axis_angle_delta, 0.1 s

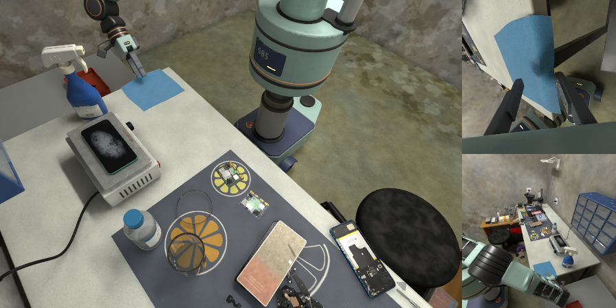R 560 -214 6, 0 71 -71, 0 -71 -71, 50. Camera 805 465 579, -40 -37 -84, -74 66 7

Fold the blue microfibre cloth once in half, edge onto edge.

position: 0.0 -0.1 0.1; gripper: 2.4
